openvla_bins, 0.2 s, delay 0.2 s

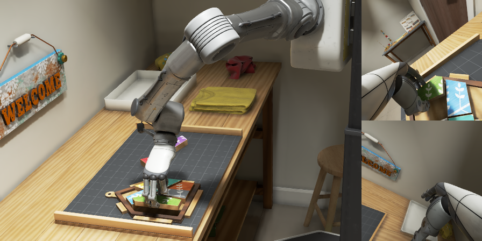R -51 -441 2008, 6 92 40, -88 -14 46, 104, tips 9 -10 133, 25 112 135, 7 113 135, -11 113 131. L -67 213 1604, 7 91 40, 29 -40 87, 38, tips 14 -23 134, 26 -77 135, 6 -77 135, -11 -47 60. Camera 890, -6 -92 -40

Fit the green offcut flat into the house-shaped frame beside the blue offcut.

128 128 128 128 128 128 255 128 128 128 128 128 128 128 128 128 128 128 128 127 130 128 129 129 130 56 127 128 128 128 128 128 128 128 128 128 128 128
